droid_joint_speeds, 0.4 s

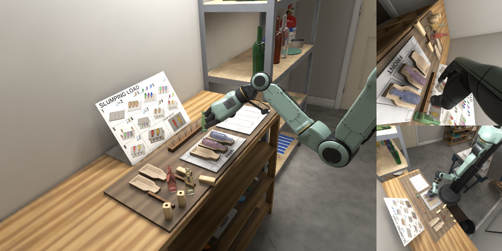R joints 17 12 114 33 -81 -91, 658 -84 132, 63 -26 -73, 39 92 1, 28, tips 19 24 149, 20 89 150, 8 52 89, -14 48 80. Torso joints 672. Base. Camera 219 786 697, 47 -73 -50, -86 -49 -10

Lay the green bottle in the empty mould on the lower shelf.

[-0.03, 0.42, -0.22, -0.45, -0.42, 1.22, 0.76, 0.000, 0.000, 0.000, 0.000, 0.000, 0.000, 0.000, 0.000, 0.000, 0.000, 0.000, 0.000, 0.000, 0.000, 0.000, 0.000]
